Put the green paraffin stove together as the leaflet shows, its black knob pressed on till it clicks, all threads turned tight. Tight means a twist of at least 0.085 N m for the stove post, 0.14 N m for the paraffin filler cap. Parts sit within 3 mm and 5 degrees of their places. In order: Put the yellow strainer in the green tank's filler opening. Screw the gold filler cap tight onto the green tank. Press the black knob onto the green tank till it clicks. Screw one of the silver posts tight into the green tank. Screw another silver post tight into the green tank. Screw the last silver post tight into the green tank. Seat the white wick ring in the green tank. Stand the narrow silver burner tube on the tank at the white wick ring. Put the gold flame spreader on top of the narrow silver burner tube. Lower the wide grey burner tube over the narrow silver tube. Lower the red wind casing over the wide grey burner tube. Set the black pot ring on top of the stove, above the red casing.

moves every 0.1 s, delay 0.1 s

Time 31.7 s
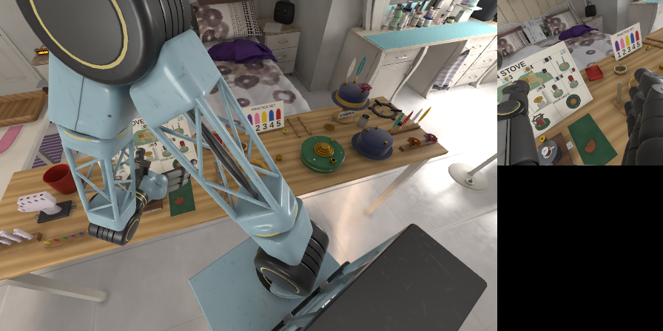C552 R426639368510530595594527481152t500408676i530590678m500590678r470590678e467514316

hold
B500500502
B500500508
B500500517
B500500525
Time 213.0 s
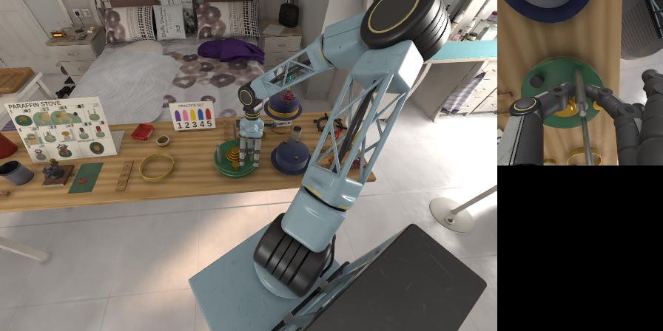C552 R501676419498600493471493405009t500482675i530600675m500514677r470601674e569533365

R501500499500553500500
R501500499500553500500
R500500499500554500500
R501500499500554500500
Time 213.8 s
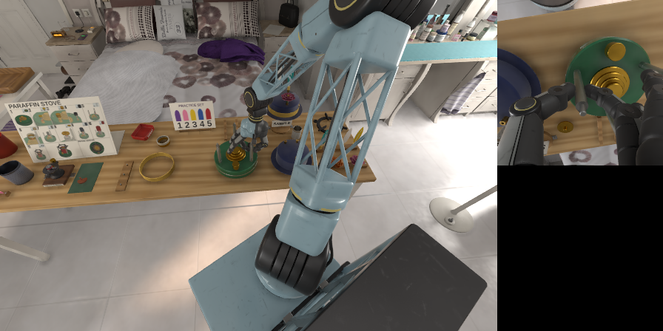C552 R501676419493600502404492526009t500482675i530598675m500514677r470599675e547518355

R500500499499549500500
R500500499500548500500
R500500499500547500500
R500500499500547500500
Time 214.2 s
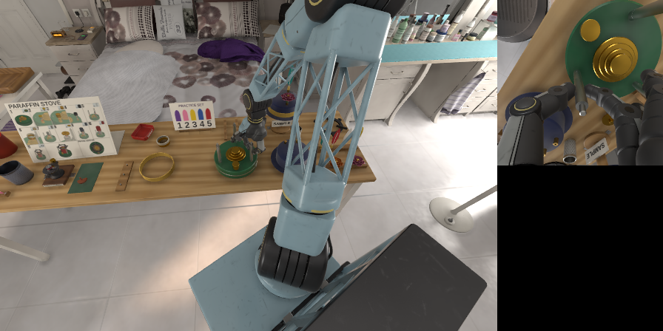C552 R501676419495600506443492582009t500482675i530598675m500514677r470599675e534514352

R500500499500547500500
R499500499500547499500
R499500500500547499500
R500500500500547500500e474499498
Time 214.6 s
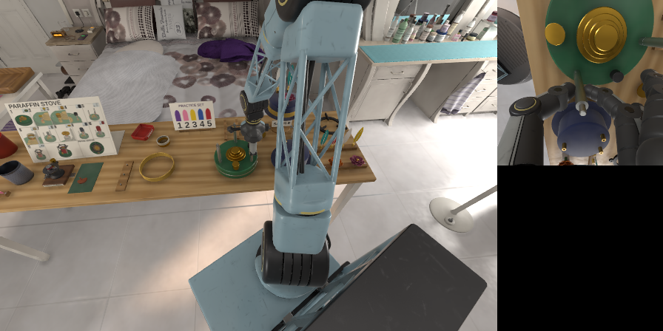C552 R501676418500600508508492599009t500482675i530598675m500514677r470599675e521512350

R500500500500547500500
R500501500500547500500
R499501500500548499500
R500500500500549500500
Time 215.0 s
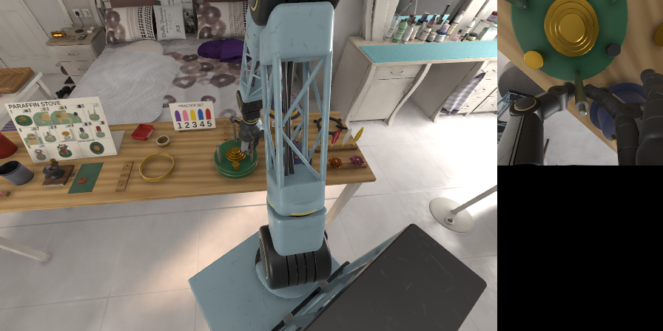C552 R501676418505600506570492571009t500482675i530598675m500514677r470599675e511513349

R500501500500550500500e478504501
R500501501500552500500
R500501501499553500500
R500501501499553500500
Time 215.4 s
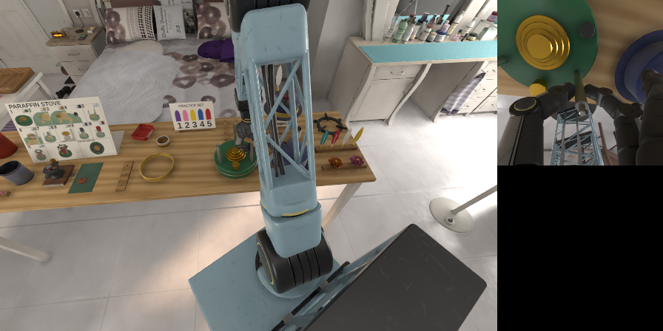C552 R501676418507600501600493505009t500482675i530598675m500514677r470599675e502514349

R501501500500554499500
R501501500500554499500e481506502
R501501500500550500500
R502501501500545500500
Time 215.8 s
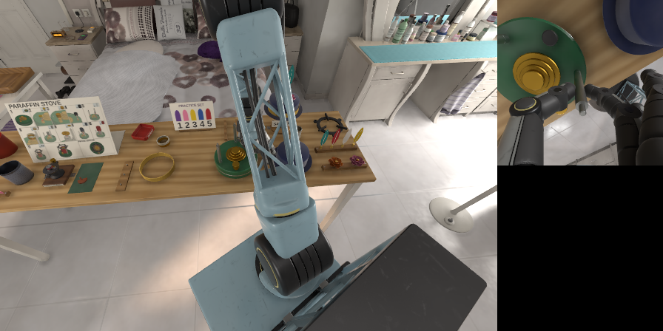C552 R501676418506600495575493435009t500482675i530598675m500514677r470599675e494517349

R501501500500540500500
R501501500500536500500
R502501500500533500500
R502501500500527500500
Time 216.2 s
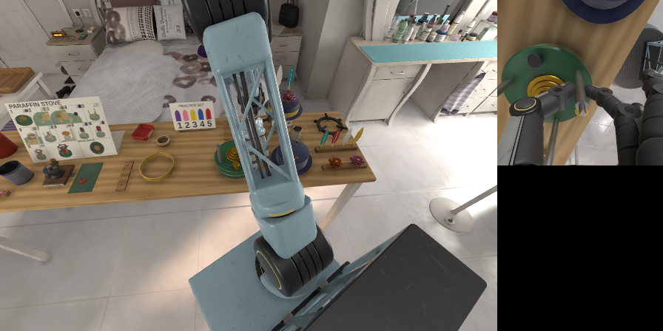C552 R501676418503600493531493405009t500482675i530598675m500514677r470599675e489518350

R501501500500515500500
hold
hold
R502500500t500513495m500481492
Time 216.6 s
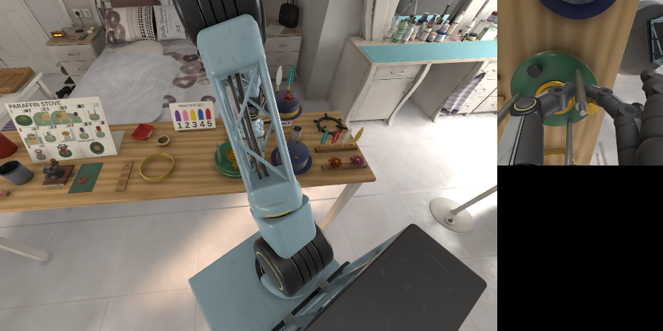C552 R501676418502600493519493402010t500482675i530598675m500515677r470599675e487519350

R502499500t500503499m500495498
Rt500499500m500501500
hold
Rt500499500
Rm500500499
R500497499t500497500m500503500
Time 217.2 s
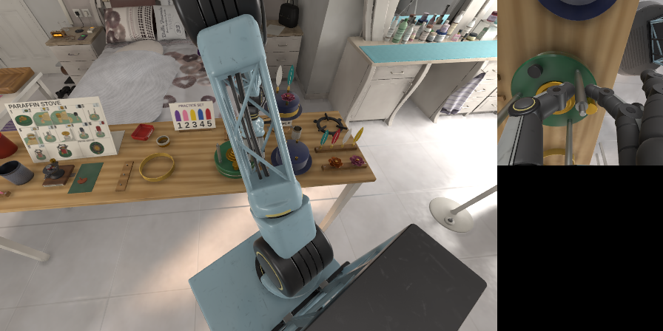C552 R501676418502600493519493402014t500480676i530598675m500517678r470599675e487519350

R500492500t500492500i500511494m500509500r500511494
R500482500t500490500i500516490r500515491
R500473500t500494500i500516490r500518487
R499465500t500498500i500513491r500513490
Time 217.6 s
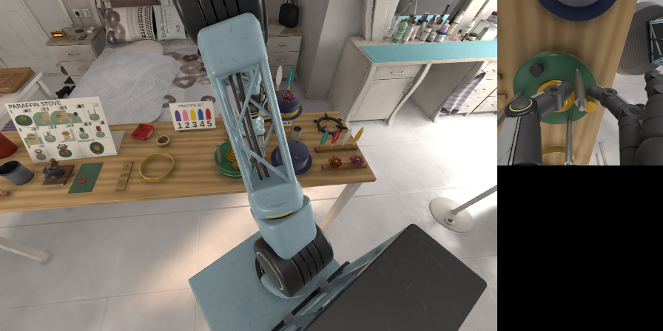C552 R501671418502600493519493402028t500473676i530609669m500524678r470610669e489516345

R500463499i500512490r500510492e511486477
R500469500r500508494e511489482
R500479500r500505496e507493488
R499490501i500505496r500503497e503497495
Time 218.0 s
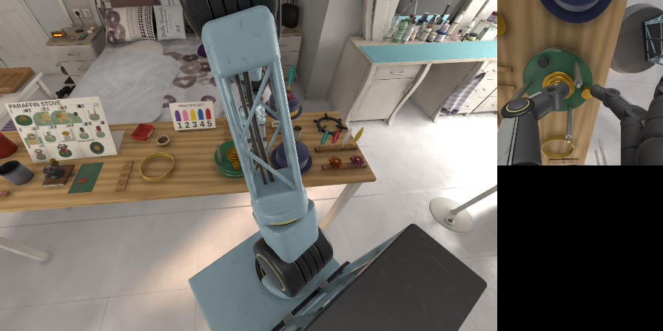C552 R501657418502600493519493402031t500472676i530619662m500526678r470623659e493510337

hold
hold
Ri500504496
Rm500500501
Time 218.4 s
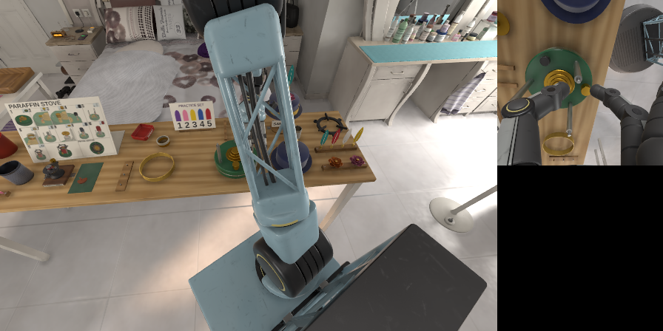C552 R501656418502600493519493402031t500472676i530622659m500526678r470624657e493510337

Rt500491504i500498502m500509504r500496504
Rt500470507i500490508m500526505r500485512
Rt500449504i500478514m500548503r500473518
Rt500445497i500478514m500550498r500472517
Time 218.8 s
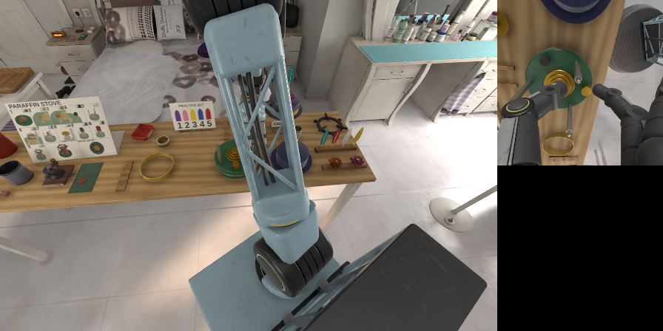C552 R501656418502600493519493402061t500457681i530616664m500541682r470617664e493510337

Ri500480511m500536496r500479511
Rt500476494i500487506m500522495
Rt500489496i500492503m500511497
hold
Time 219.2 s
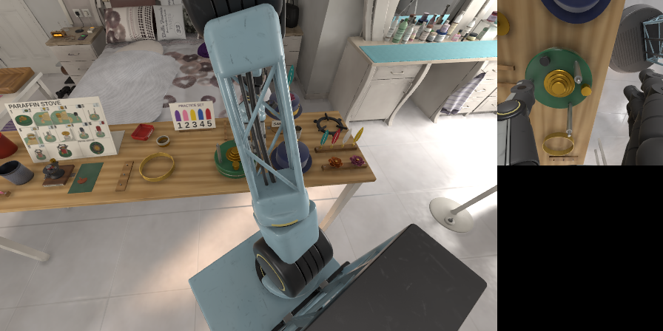C552 R501656418502600493519493402152t500410677i530593678m500587679r470592678e493510337

Rt500500499i500497500m500500499r500497500
R496497501500498500500t500504499i500495500m500495500r500494500
R489495503500494501500t500508500i500492500m500491500r500492500
R479491507501489501500t500510500i500490500m500490500r500490500
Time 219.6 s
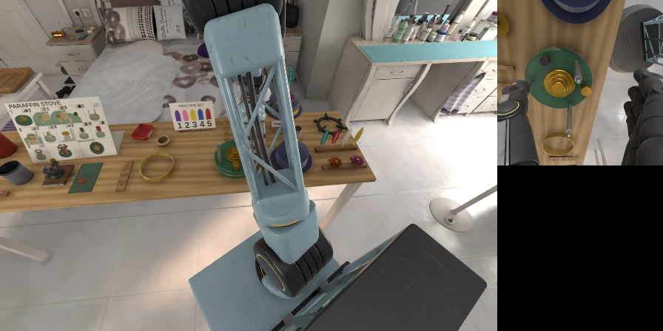C552 R499655419502600493521493402152t500411676i530587679m500586678r470586678e493510336

R471488511501485502500t500511500i500490500m500490500r500490500
R461486514501480502500t500509499i500490499m500490499r500489499
R454488516502476503500t500507499i500490499m500489499r500489499
R448491518502474503500t500506500i500490500m500489500r500489500
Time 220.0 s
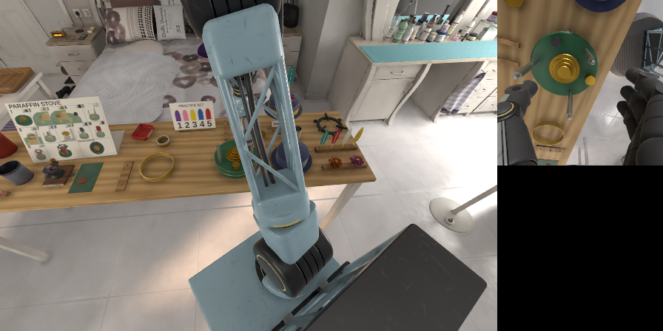C552 R486650423501600495544495410126t500423676i530574678m500573678r470573678e491510336

R447495518503474503500t500506500i500489500m500490500r500490500
R446498519503473503500t500507500i500489500m500489500r500489500
R446500519503473503500t500508500i500489500m500495500r500495500
R447500520503474503500t500509500i500495500m500495500r500495500
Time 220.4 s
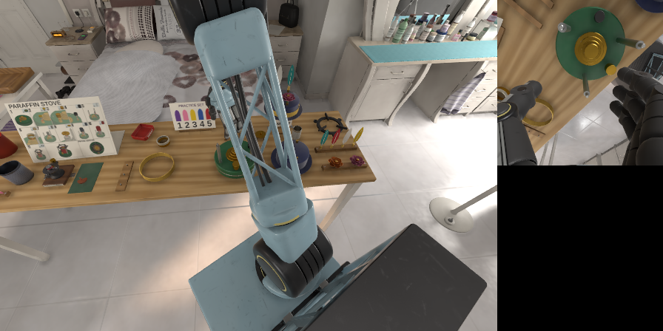C552 R464648431499600498575499434107t500430676i530561678m500560678r470560678e485514340

R447502519504474502500t500510500i500496500m500496500r500496500
R448506518504474502500t500507500i500499500m500499500r500499500
R449511517504474502500t500503500i500495500m500496500r500496500
R451518518504474502500t500499500i500499500m500499500r500498500
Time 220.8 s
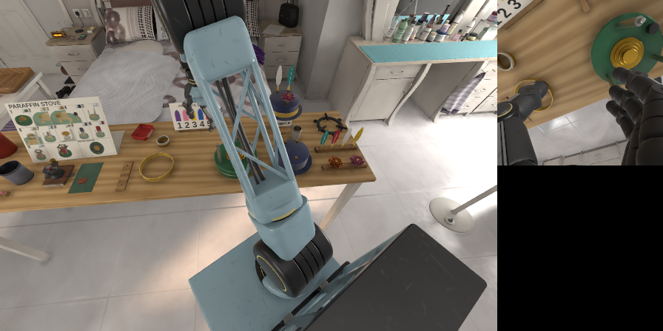C552 R441650438497600501594504467095t500438676i530556678m500557678r470557678e478521347

R453523517504474502500t500502500
R454527516504474502500i500499500m500499500r500498500
R454529516505474502500t500512500i500495500m500494500r500494500
R455531516505474501500t500502500i500501500m500501500r500500501e486528525
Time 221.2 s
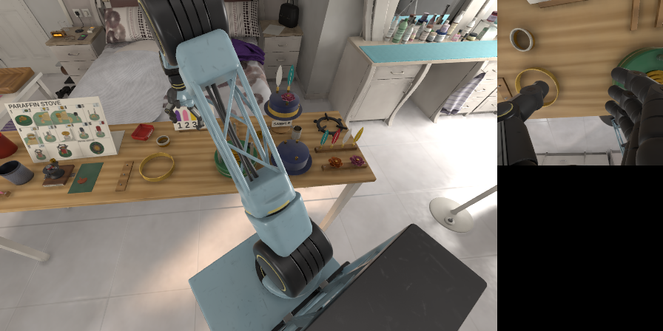C552 R421660445494600504600506505092t500439676i530554678m500555678r470555678e470531356

R455531516505474501500t500501500m500501500r500502500e485530525
R455531517505474501500m500503500r500503500e484532524
R455531517506474501500
R455531516506474500500
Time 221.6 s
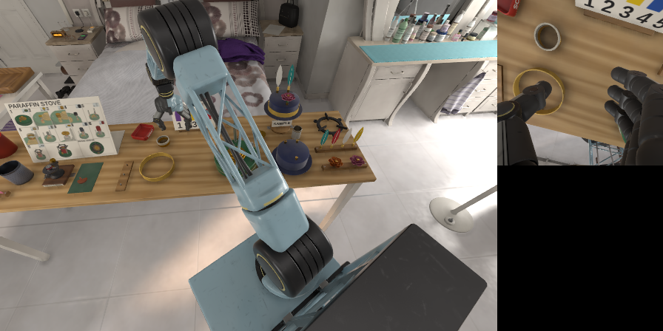C552 R402672451491599507591505542089t500443676i530555678m500555678r470555678e463544366

R455531516506475500500
R458530515505477500500
R465529513505480500500
R474525510504484500500
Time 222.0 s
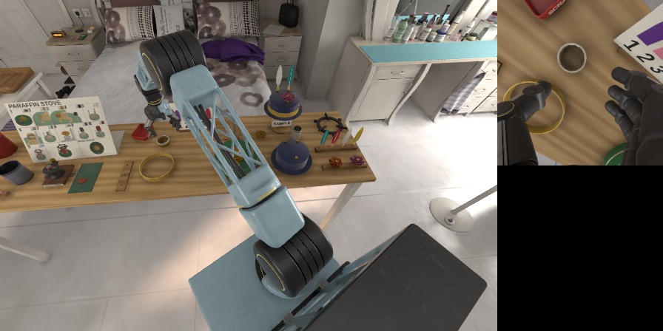C552 R384685457489599510570500571089t500442676i530555678m500555678r470555678e455561373

R482521507503489500500
R490514504502494501500
R496509501
hold
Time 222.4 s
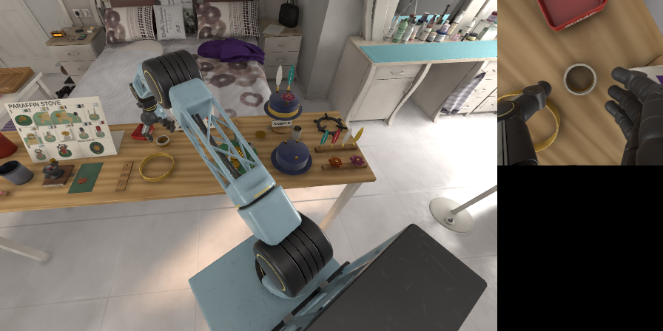C552 R377693459488599512559498580090t500442676i530555678m500555678r470555678e453567376

hold
hold
R501507501
R501516502
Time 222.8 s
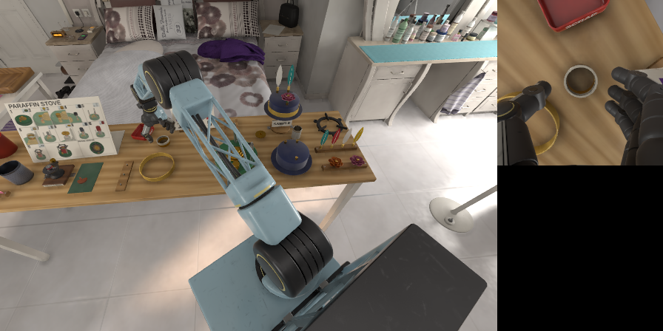C552 R377693459487598512560498580090t500442676i530555678m500555678r470555678e452568376

R501527503
R501530502
R501524500
R500513500
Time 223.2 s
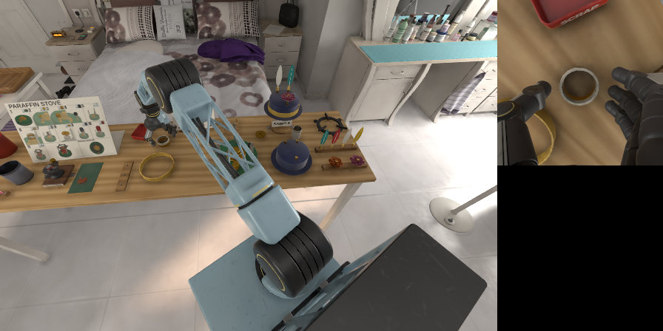C552 R377704460487598512560498580090t500442676i530555678m500555678r470555678e451575378

R500504500
R500501500
hold
hold
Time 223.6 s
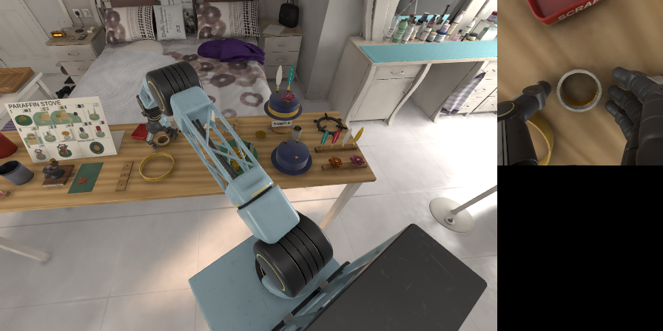C552 R377706460487598512560498580089t500442676i530555678m500555678r470555678e450575379

Rt500503500i500496500m500496500r500497500
Rt500506500i500493500m500493500r500493500
Rt500510500i500490500m500490500r500490500
Rt500511500i500489500m500489500r500488500
Rt500511500i500488500m500488500r500488500
Rt500511500i500488500m500488500r500488500
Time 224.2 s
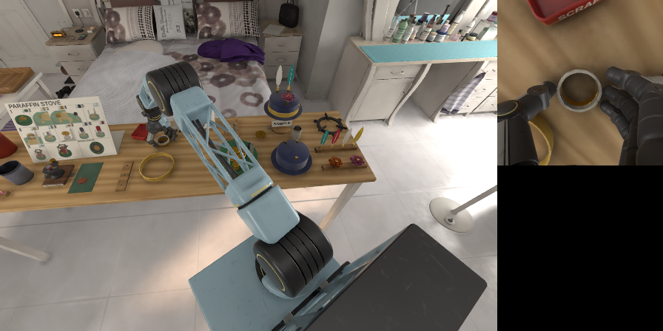C552 R377706460487598512560498580067t500453676i530543678m500543678r470543678e450575379

Rt500507500i500495500m500499500r500495500
Rt500499499i500495500m500501500r500495500
Rt500503499i500499500m500497499r500499500
Rt500507498i500497499m500492499r500497499
Rt500512498i500496499m500491499r500496499
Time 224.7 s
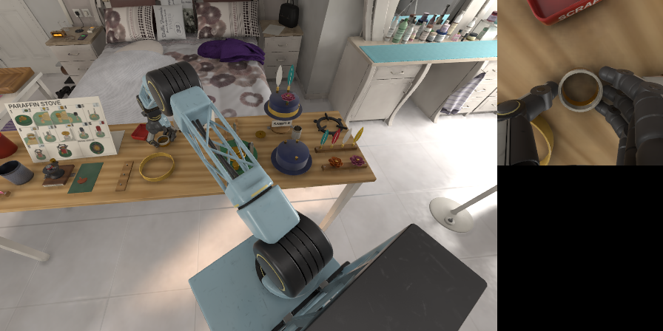C552 R377706460487598512560498580065t500455676i530536678m500543678r470536678e450575379

Rt500513498i500496499m500491499r500496499
R500498500i500496499m500489498r500496499
R500496500t500512498i500496499m500487498r500496499
R500489500
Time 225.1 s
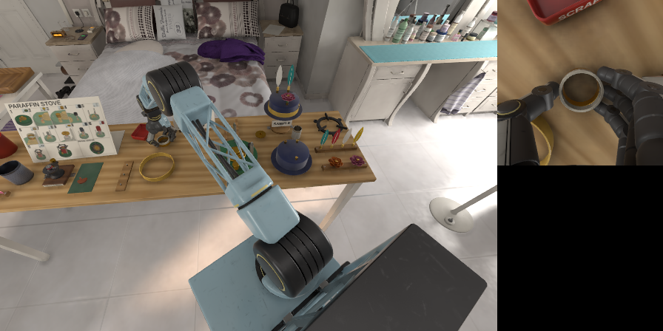C552 R377706460487598512560498580063t500458676i530533677m500544678r470533677e451575378

R501479500
R500474500
R500477500
R500485500
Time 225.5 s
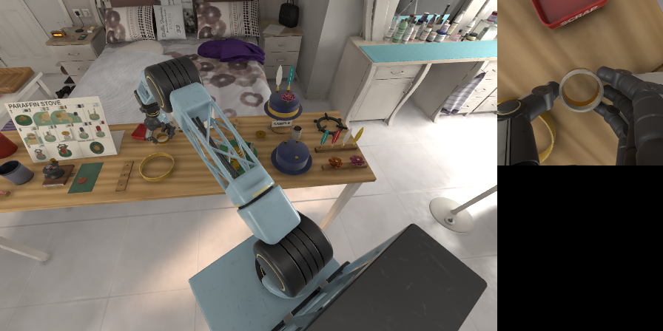C552 R377697460487598512560498580063t500458676i530533677m500544678r470533677e452570377

hold
hold
R500500500
hold
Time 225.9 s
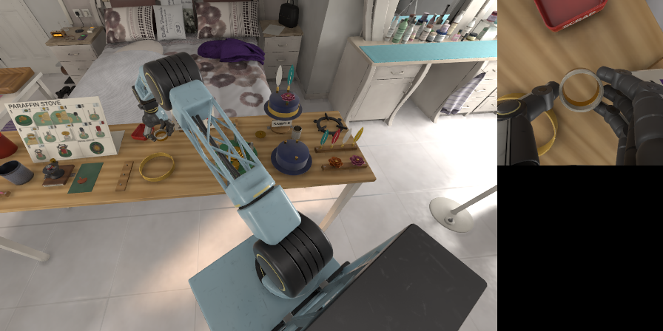C552 R377695460487598512560498580063t500458676i530533677m500544678r470533677e452569376

R503498499
R507496498500502500500
R515492495500505500500
R524487491500508500500
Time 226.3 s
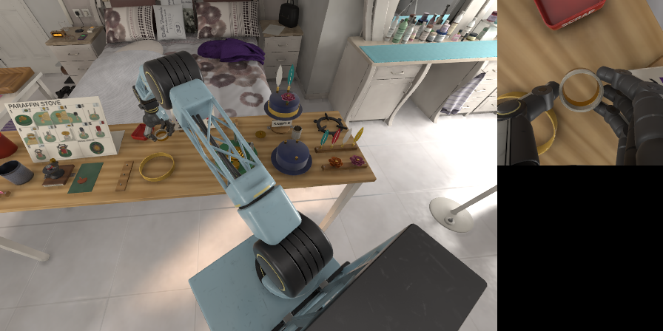C552 R379694460487598512561498579063t500458676i530533677m500544678r470533677e453565375

R534483488500511499500
R542480486500513499500e517462484
R546478484500515499500
R549476484500516500500
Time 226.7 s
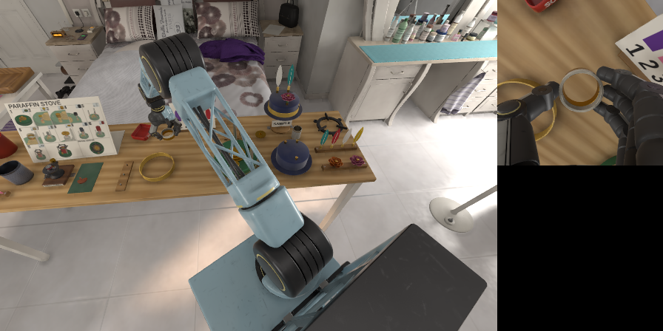C552 R391688456489598514571497570063t500458676i530533677m500544678r470533677e458554371

R548475483499516500500
R549476483499515499500
R549477484499515499500
R548477484499516499500
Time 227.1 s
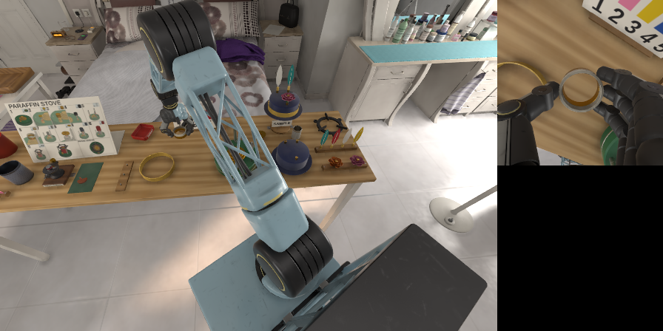C552 R414677448493598517587498550063t500458676i530533677m500544678r470533677e468535359

R548476484499516499500
R549476484499515499500
R549476484500515499500
R549476484500516499500
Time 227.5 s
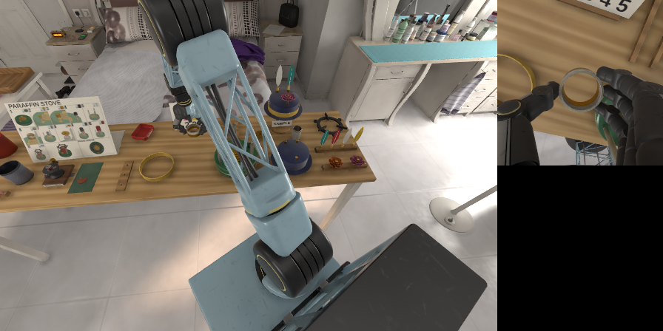C552 R435667442497598518596498529063t500458676i530533677m500544678r470533677e476523349

R548477483499516499500
R548478484499516499500
R549480484499515499500e520481479
R550483484499515498500e521483481
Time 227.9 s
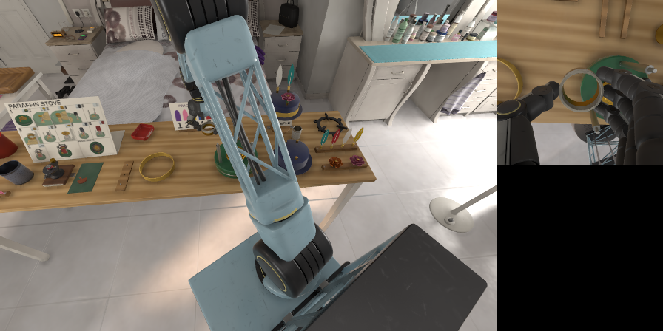C552 R455658436501598518600498506063t500458676i530533677m500544678r470533677e485514339

R548489485499515499500e517487484
R544496486499514499500e513491487
R535502488500511499500
R527506492500508499500
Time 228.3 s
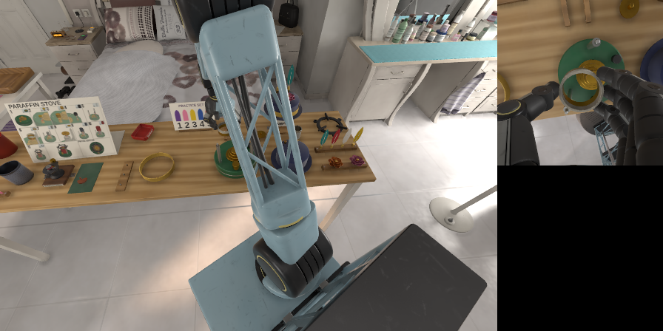C552 R475654430505598517599497486063t500458676i530533677m500544678r470533677e491509333

R516507495499505499500
R508506498
R502504499
R500502500
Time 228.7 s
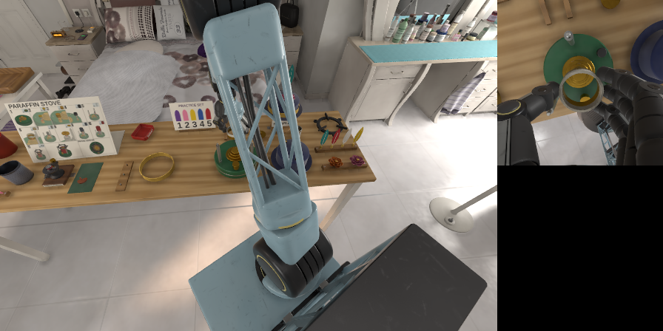C552 R481657428506599516598497480063t500458676i530533677m500544678r470533677e491510334

hold
R500500500
hold
R500502499
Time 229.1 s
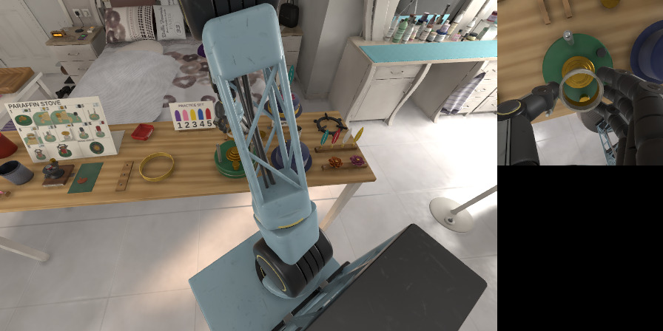C552 R481657428507599516598496480063t500458676i530533677m500544678r470533677e491510334

R499505500501500500500
R499512500
R500521500
R500530500
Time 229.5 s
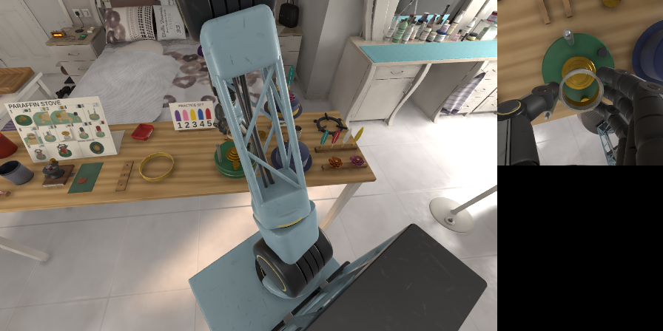C552 R481662428507598516598497480063t500458676i530533677m500544678r470533677e489511337

R500534500
R500535500
R501535500
R500531500
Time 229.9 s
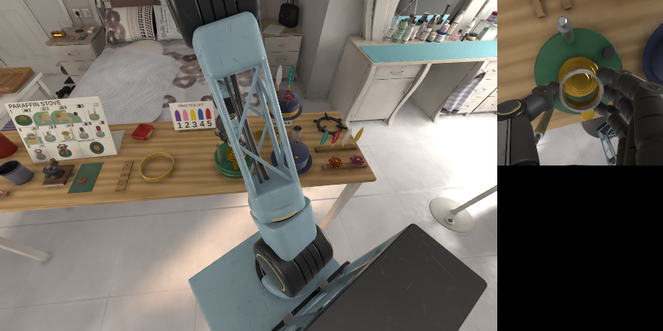C552 R480677428507598516598496480063t500458676i530533677m500544678r470533677e484518346

R500525500
R500517499
R501512500
R500508500
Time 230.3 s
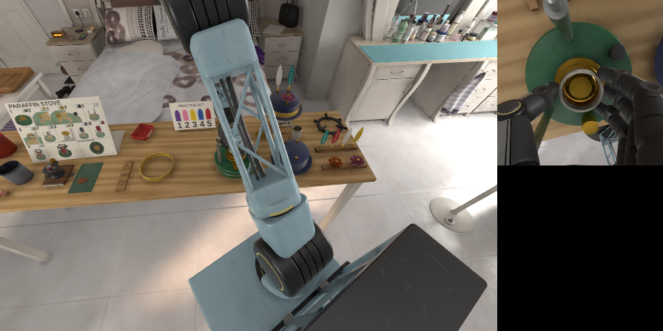C552 R481685428507598516598497480063t500458676i530533677m500544678r470533677e482522351

R500505500
R500503500
hold
hold
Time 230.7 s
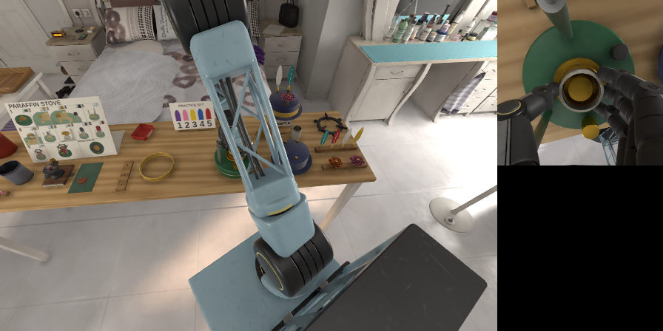C552 R481687428507598517598497480063t500457676i530533677m500544678r470533677e482523352

hold
Rt500505499i500498500m500493499r500498500
Rt500499500i500499500m500499500r500499500
Ri500501500m500501500r500501500
hold
Rt500499500i500502500m500501500r500502500
Ri500502500m500501500r500502500
Rt500495500i500506500m500505500r500506500
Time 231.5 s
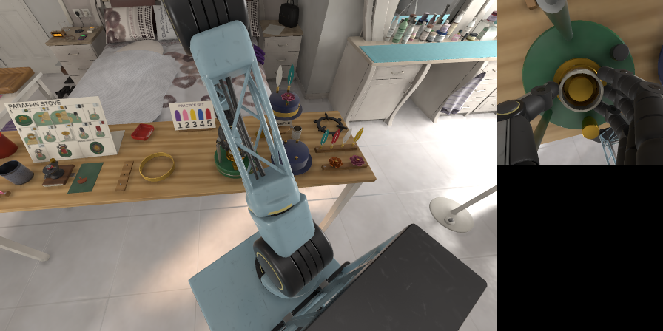C552 R481687428507598517598497480067t500455676i530534677m500546678r470534677e482523352

Rt500491500i500513501m500509500r500513501
Rt500493500i500513501m500507500r500513501
Rt500496500m500503500
Rm500499500
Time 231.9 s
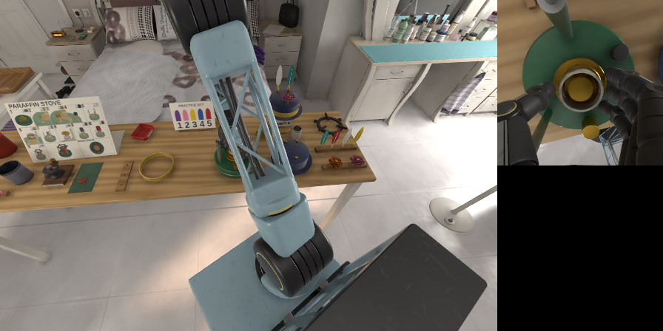C552 R481687428507598517598497480081t500449676i530547678m500553678r470547678e482523352

Ri500502500m500498500
Rm500497500r500501500
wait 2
R500493500t500504500i500496500m500497500r500496500
R500483500t500505500m500495500
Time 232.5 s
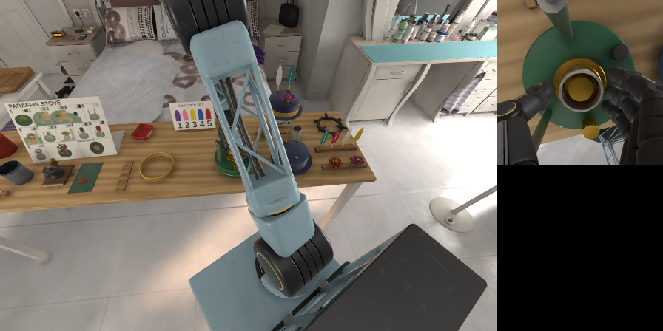C552 R481686428507598516598497480077t500449676i530548678m500550678r470548678e482522351

R500466500
R500453500m500498500e515477470
R502450501500502501500t500501500m500499500
R505455502500505502500m500499500
